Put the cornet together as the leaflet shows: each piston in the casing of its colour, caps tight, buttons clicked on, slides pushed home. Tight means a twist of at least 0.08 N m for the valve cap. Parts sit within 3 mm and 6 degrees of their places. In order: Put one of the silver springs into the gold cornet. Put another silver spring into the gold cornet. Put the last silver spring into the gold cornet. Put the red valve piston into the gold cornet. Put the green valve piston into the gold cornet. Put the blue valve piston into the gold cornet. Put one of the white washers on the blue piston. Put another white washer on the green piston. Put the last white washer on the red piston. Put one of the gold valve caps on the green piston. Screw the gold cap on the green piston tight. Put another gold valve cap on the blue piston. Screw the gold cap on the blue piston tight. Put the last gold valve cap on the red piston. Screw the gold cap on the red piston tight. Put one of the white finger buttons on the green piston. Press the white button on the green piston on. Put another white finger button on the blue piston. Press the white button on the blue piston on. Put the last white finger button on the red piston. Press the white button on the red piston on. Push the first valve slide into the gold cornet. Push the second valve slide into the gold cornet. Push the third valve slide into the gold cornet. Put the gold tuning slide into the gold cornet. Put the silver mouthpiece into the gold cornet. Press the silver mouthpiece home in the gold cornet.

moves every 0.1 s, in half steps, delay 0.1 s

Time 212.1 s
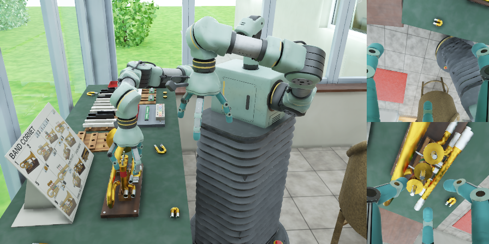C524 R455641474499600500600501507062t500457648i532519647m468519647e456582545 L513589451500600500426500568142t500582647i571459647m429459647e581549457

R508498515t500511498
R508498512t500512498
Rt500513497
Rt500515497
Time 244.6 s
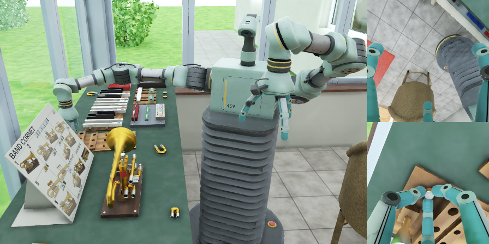C524 R362674591500600500599500515012t500488646i514508646m488507647e427603618 L561589452500600500406500534142t500582647i571459647m429459647e622550483

hold
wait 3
R507494498
hold
hold
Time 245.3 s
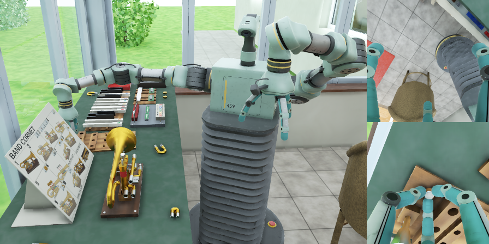C524 R362674591500600500599500515012t500488646i514508646m488507646e427603618 L561589452500600500406500534142t500582647i571459647m429459647e622550483

hold
R507474501
R508452497
R519424485
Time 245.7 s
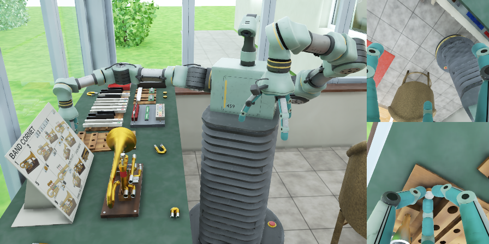C524 R362672591500600500599500515012t500488646i514508646m488507646e427603618 L561589452500600500406500534142t500582647i571459647m429459647e622550483

R531408468500496500500t500505498i493497497
R553402443500492500500
R572404422502488501500
R586408405502486501500
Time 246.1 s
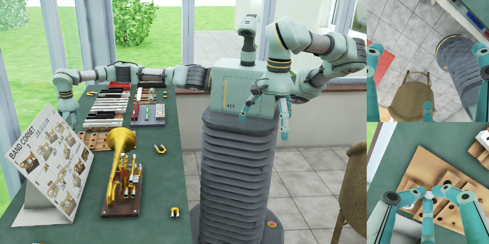C524 R367658585500600500598500518012t500488647i514508646m488507646e428603621 L561589452500600500406500534142t500582647i571459647m429459647e622550483

R593416398500486500500
R597426393500486500500
R598436389500486500500
R602444384501486498500
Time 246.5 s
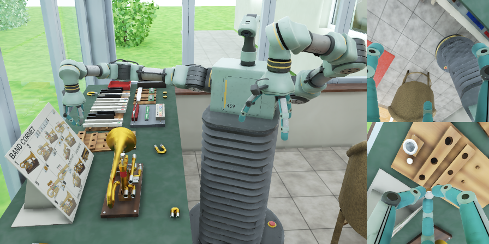C524 R382645567499600500597501525012t500488647i514508646m488507646e427602621 L561589452500600500406500534142t500582647i571459647m429459647e622550483

R603454383500486497500
R606460383500484497500
R606466383498484499500
R604470381498484499500
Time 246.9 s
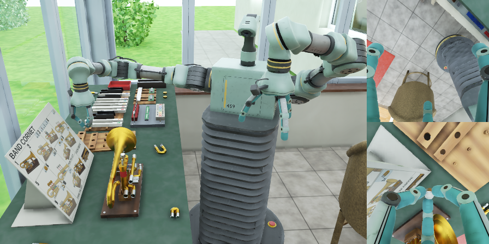C524 R399638548500600501594500534012t500488647i514508646m488507646e426596612 L561589452500600500406500534142t500582647i571459647m429459647e622550483

R606472380498486499500
R606474380498486499500
R606474380498486499500
R606474380500486500500
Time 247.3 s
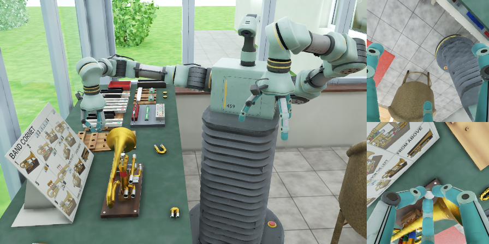C524 R415634527500600500591500541012t500488647i514508646m488507646e425590598 L561589452500600500406500534142t500582647i571459647m429459647e622550484

R606474380500486500500e521460377
R606474380500486500500e528464375
R604474381498486499500
R601476389498486499500
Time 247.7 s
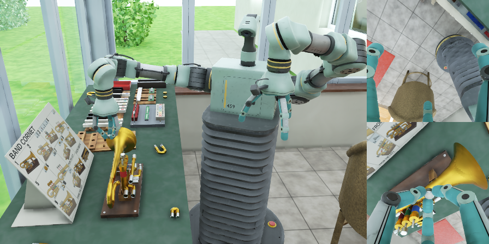C524 R430630510500600501588500548012t500488647i514508646m488507646e427584579 L561589452500600500406500534142t500582647i571459647m429459647e622550484

R593480398498486499500
R573492420
R552504444497492500500
R528506471
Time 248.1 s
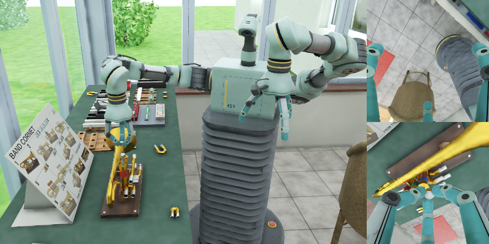C524 R446628492500600501584499554012t500488647i514508646m488507646e434580560 L561589452500600500406500534142t500582647i571459647m429459647e622549483

R512504489
hold
R502498501500500500500
hold
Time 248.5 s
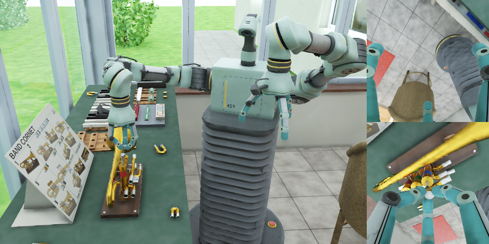C524 R449629488500600500583500556012t500488647i514508646m488507646e435581557 L561589452500600500406500534142t500582647i571459647m429459647e622549484

hold
R502498501
R499498502
R497500500
R496502499
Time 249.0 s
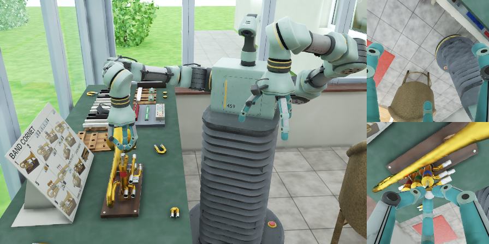C524 R449629488500600500583500556012t500488647i514508646m488507646e435581556 L561589452500600500406500534142t500582647i571459647m429459647e622549484

R497506500i492497497m508497497
R500510500
R502512501
R503514503
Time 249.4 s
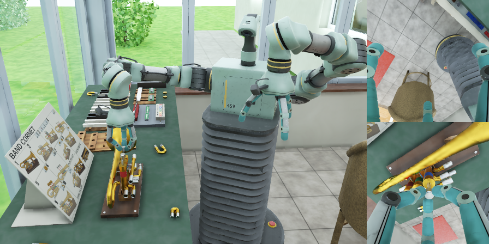C524 R448630487500600500583500556012t500488647i513509646m488508647e435582556 L561589452500600500406500534142t500582647i571459647m429459647e622549484

hold
R503504503
hold
hold
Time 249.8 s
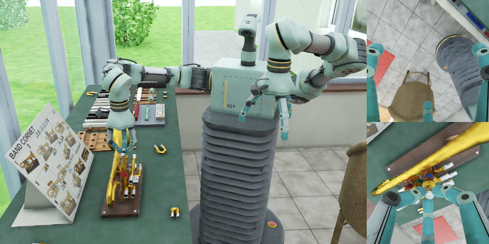C524 R448632488500600500583500556012t500488647i513509646m488508647e435583557 L561589452500600500406500534142t500582647i571459647m429459647e622549484

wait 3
R502498501
hold
hold
Rt500502499i496498498m504498498
Rt500499500i499500500m501500500
Rt500498500i501501500m499501500
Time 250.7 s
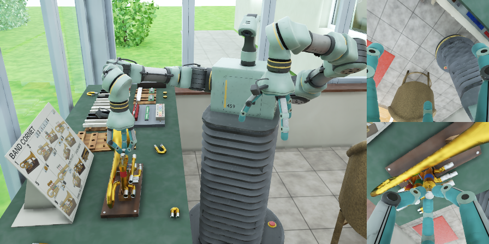C524 R448633487500600500583500556013t500488647i514509647m487508647e435583557 L561589452500600500406500534142t500582647i571459647m429459647e622549484

Rt500497500i502501500m498501500
Rt500497500i503502500m497502500
Rt500494500i505503500m495503500
Ri504502500m496502500
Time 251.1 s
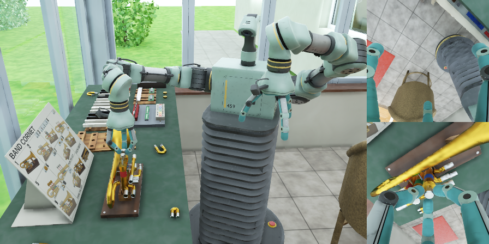C524 R448633488500600500583500556019t500484647i516510647m485509647e435583557 L561589452500600500406500534142t500582647i571459647m429459647e622549484

Ri501500500
hold
Rm500500499
R503490503t500496500i502501500m497501499
R503478503
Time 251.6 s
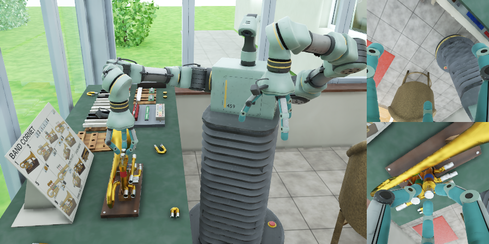C524 R448633488500600500583500556025t500480647i518511647m482511647e435583556 L561589452500600500406500534142t500582647i571459647m429459647e622549484

R503474503
R503480503
Ri501500500
R502494501
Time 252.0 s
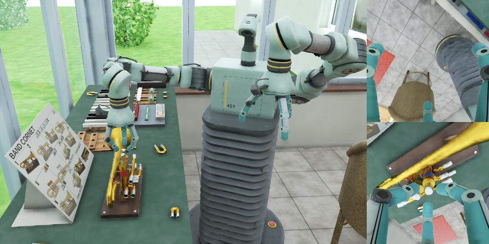C524 R448630488500600500583500556032t500476647i520512647m479512646e435581557 L561589452500600500406500534142t500582647i571459647m429459647e622549484

hold
hold
R511494509
R521490516
R530490524
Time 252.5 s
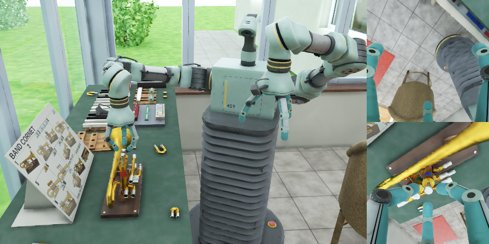C524 R448629488500600500583500556032t500476647i521512647m479512646e435581557 L561589452500600500406500534142t500582647i571459647m429459647e622549484

R533494523
R525504520
R515514510
R506522505
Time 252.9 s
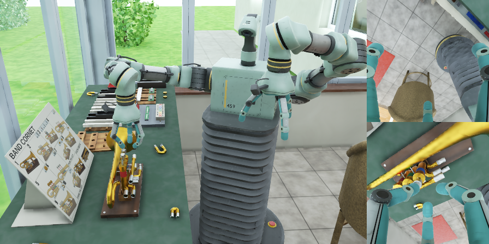C524 R452629491500600500583500556032t500476647i521512647m479512646e434581559 L561589452500600500406500534142t500582647i571459647m429459647e622549484

R502524501
R500526500
R500532500
R502532501t500497502 L500500500
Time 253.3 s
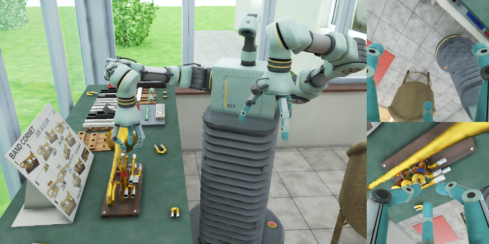C524 R453631491499600498583502556030t500479645i521512647m479512646e433583559 L562589452500600500406500534142t500582647i571459647m429459647e622549483

hold
R503528503t500495504
Rt500494504
Rt500492505
Rt500491505
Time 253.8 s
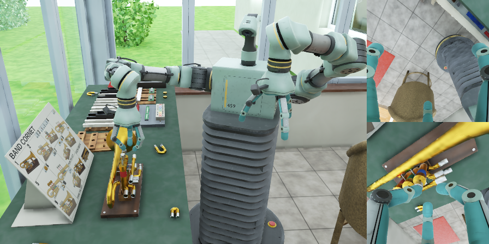C524 R452632491498600497583503555029t500480644i521512647m479512646e433583559 L562589452500600500406500534142t500582647i571459647m429459647e621550483

Rt500490506
Rt500489506
R505518504
R506500505t500488505
R506484505t500488505
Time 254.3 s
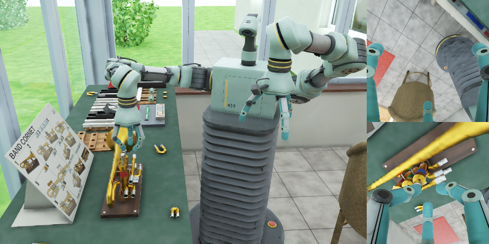C524 R453631491498600498583503555030t500478646i521512647m479512646e434583559 L562589452500600500406500534142t500582647i571459647m429459647e621550483

R505474504
R495470512503506497500t500503500i497498499m502499500
R488470529501522498500t500515494i491495496m508496497
R474476557500542500500t500509497i498499500m502499500
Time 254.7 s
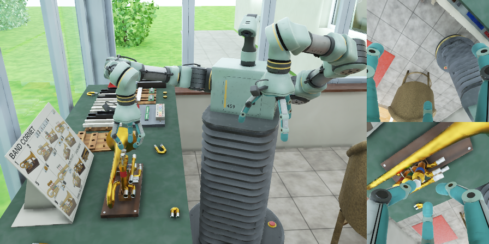C524 R452628492500600500584500554033t500473649i520511646m480511646e434581559 L561590451500600500406500534142t500582647i571459647m429459647e622550483

R458480583500562500500
R446486607500578500500
R437492620500588500500
R434500623500594500500
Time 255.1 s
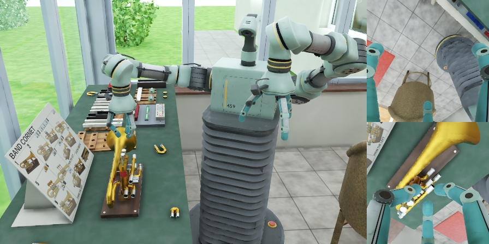C524 R445625505500600500598500522026t500479647i518510646m482511646e430581570 L561589452500600500406500534142t500582647i571459647m429459647e622549483

R438504619500598500500
R442510614500600500500
R443516613500602500500
R441520616501602498500
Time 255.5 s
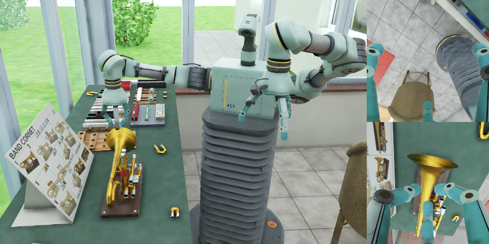C524 R435626525500600499594500466026t500479647i518510647m482511646e425587590 L561589452500600500406500534142t500582647i571459647m429459647e622550483

R438524619501602498500
R435526622503602500500
R435528622502602501500
R432530616502602501500
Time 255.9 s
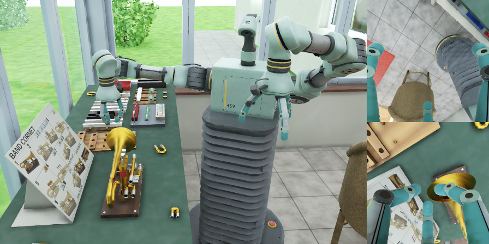C524 R424631545500600500559500419026t500479647i518510647m482511646e425595609 L561589452500600500406500534142t500582647i571459647m429459647e622550483

R429532605502600501500
R418536593500598500500
R406544580500592500500
R389552562502584501500
